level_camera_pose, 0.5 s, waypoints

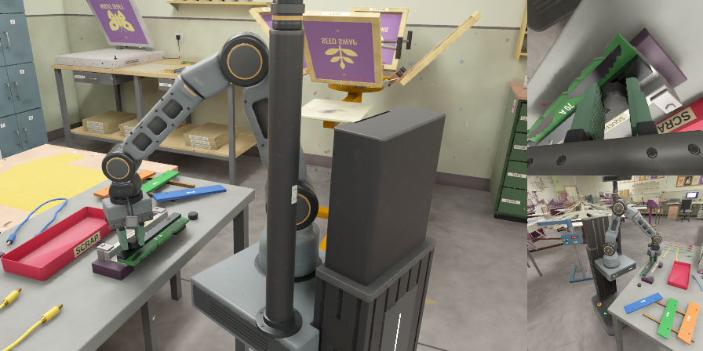R -296 515 885, 0 100 1, -85 0 -53, 26. Base. Camera 586, 0 37 93, 100 -1 0
R426629471500600501415500447026 B500500500

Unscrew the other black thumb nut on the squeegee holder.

R426629471501600501518500402020
